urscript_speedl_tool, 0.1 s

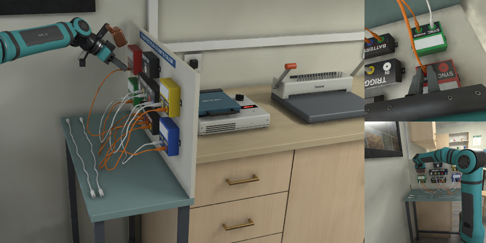R -210 540 1747, 72 65 26, -34 0 94, 10. Base. Camera 797, 1 40 92, 100 -3 0

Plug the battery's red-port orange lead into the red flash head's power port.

speedl(in_tool([-0.026, 0.004, 0.036, 0.00, 0.00, 0.00]), a=5)
rq_move(255)
set_base([0.000, 0.000, 0.00])
